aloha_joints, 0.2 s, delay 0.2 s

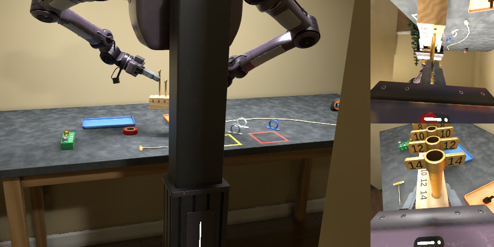R joints 29 59 -72 100 -18 12 -142, 434 -93 141, 29 80 -53, 94 -34 -1, 50. L joints 74 33 -104 77 -31 49 37, 472 -15 244, -31 -85 -43, 94 -34 0, 5. Torso joints 947. Base. Camera -1028 300 543, 91 -27 -31, -27 -96 2
[1.294, 0.583, -1.820, 1.352, -0.539, 0.855, 0.653, 0.04, 0.509, 1.023, -1.257, 1.737, -0.306, 0.213, -2.481, 0.45, 0.947, 0.000, 0.000, 0.000]

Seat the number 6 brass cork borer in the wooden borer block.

[1.289, 0.581, -1.821, 1.350, -0.537, 0.852, 0.651, 0.00, 0.507, 1.025, -1.256, 1.738, -0.302, 0.219, -2.482, 0.36, 0.948, 0.000, 0.000, 0.000]
